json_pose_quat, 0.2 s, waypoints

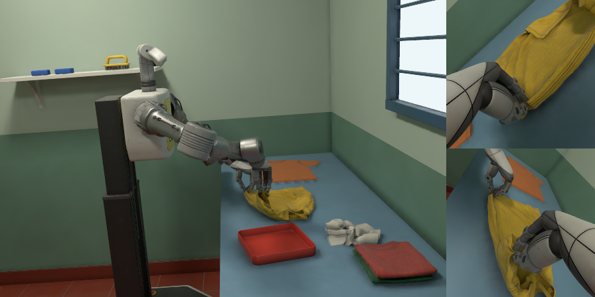R 495 -192 913, 1 1 -100, 42 91 1, 0, tips 18 46 132, 25 61 135, 7 59 134, -11 56 131. L 448 74 832, 1 0 -100, -99 11 -1, 0, tips 18 -46 132, 25 -61 135, 6 -59 134, -11 -56 131. Base. Camera 362 -1894 1482, 0 98 -22, 100 -1 -7
{"right": {"position": [0.495, -0.192, 0.913], "rotation": [0.003, 0.216, 0.976, 0.005], "gripper": 0.000, "thumb": [0.018, 0.046, 0.132], "index": [0.025, 0.061, 0.135], "middle": [0.007, 0.059, 0.134], "ring": [-0.011, 0.056, 0.131]}, "left": {"position": [0.448, 0.074, 0.832], "rotation": [0.002, -0.667, 0.745, -0.002], "gripper": 0.000, "thumb": [0.018, -0.046, 0.132], "index": [0.025, -0.061, 0.135], "middle": [0.006, -0.059, 0.134], "ring": [-0.011, -0.056, 0.131]}, "base": [0.000, 0.000, 0.000]}

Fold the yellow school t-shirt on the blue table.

{"right": {"position": [0.454, -0.204, 0.916], "rotation": [0.017, 0.196, 0.980, 0.005], "thumb": [0.018, 0.056, 0.128], "index": [0.023, 0.051, 0.131], "middle": [0.006, 0.057, 0.133]}, "left": {"position": [0.443, 0.073, 0.833], "thumb": [0.018, -0.056, 0.128], "index": [0.023, -0.052, 0.132], "middle": [0.006, -0.058, 0.134]}, "base": [0.000, 0.000, 0.001]}
